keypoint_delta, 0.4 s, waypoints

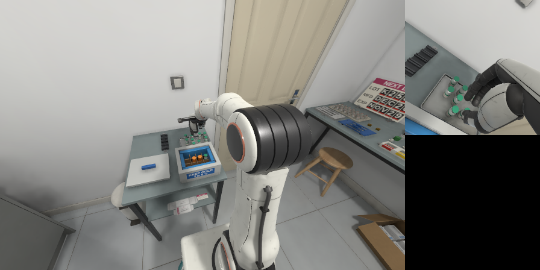R -49 562 657, -1 100 1, -25 -1 97, 19, tips 21 47 177, 33 87 178, 9 86 178, -14 57 93, -30 55 85. Base. Camera 710, 0 65 76, 100 0 0

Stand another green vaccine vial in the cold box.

R491548509498500500503498510t500500500r500500500l500500500 B500500500
